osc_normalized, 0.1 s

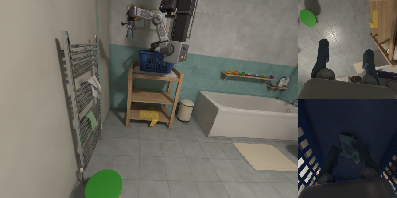R 467 -266 1011, 0 0 -100, 76 -65 0, 36. L 353 369 1323, 0 0 -100, 0 -100 0, 72. Base. Camera -482 1412 1303, 43 -80 -41, -85 -51 12

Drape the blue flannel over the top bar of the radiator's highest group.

[-0.014, 0.007, -0.031, 0.000, 0.000, 0.069, -0.17, 0.000, 0.000, 0.000, 0.000, 0.000, 0.000, -1.00, 0.000, 0.000, 0.000]
